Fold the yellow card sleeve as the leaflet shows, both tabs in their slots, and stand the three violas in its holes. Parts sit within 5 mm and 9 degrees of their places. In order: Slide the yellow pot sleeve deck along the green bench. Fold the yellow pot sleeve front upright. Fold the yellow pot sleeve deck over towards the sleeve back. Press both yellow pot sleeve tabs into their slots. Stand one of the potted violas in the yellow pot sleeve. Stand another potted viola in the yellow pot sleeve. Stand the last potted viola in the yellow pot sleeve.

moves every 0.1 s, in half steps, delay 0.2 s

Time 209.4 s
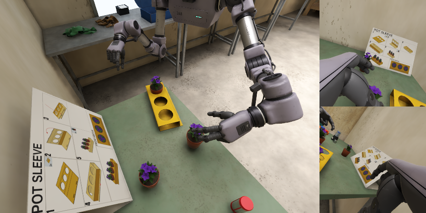C549 R440611416493587451488450414047t515504624i524588625m505543574r489540566l473537559e491634499 L533608319435558549563505577089t515506624i525401626m505401625r489460566l473462560e606601389

L522532485
L510516494
hold
hold
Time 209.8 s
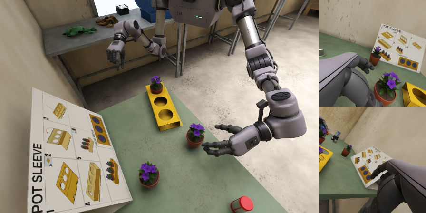C549 R440611416493587451488450414047t515504624i524588625m505543574r489540566l473537559e491634499 L541620313434558547561505579089t515506624i525401626m505401625r489460566l473462560e607601389

L486510508
L474522515
L468528522
L466528522t500499500i500501500m500501500
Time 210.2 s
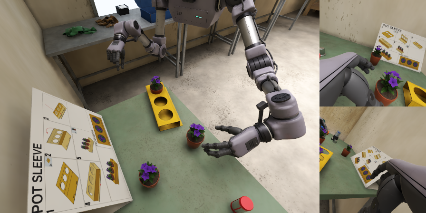C549 R440611416493587451488450414047t515504624i524588625m505543574r489540566l473537559e491634499 L540621314434559547561505579089t515506624i525401626m505401625r489460566l473462560e606601389

L470526521t500497500i500502500m500500499
L474522517t500495501m500502500r500500499l500500499
L480520514t500499500m500501500r500499500l500501500
L483516511r500500501l500501500
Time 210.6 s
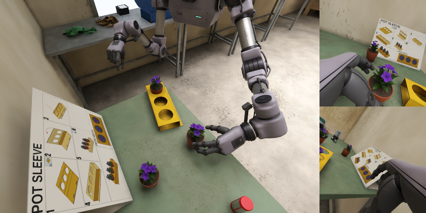C549 R440611416493587451488450414047t515504624i524588625m505543574r489540566l473537559e491634499 L533627318434559547561505579087t515504625i525402626m505401625r489460566l473462560e604607392

L488510507t500496500i500502500m500503500r500500499l500500499
Lt500501500i500501500m500501500r500501500l500499500
Lt500500499m500501500
Lt500495500i500502500m500503500r500500499l500499500
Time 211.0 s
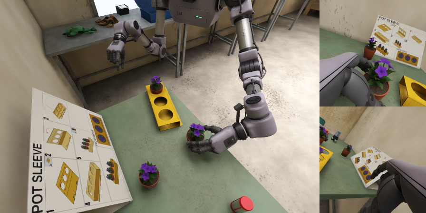C549 R440611416493587451488450414047t515504624i524588625m505543574r489540566l473537559e491634499 L529630321434559547561505579084t515502625i525404626m505403625r489460566l473463559e602609394

Lt500501500i500501500m500502500r500499500l500500501
Lt500498500i500503500m500505500
Lt500497500i500504500m500505500r500500501
Lt500497500m500505500
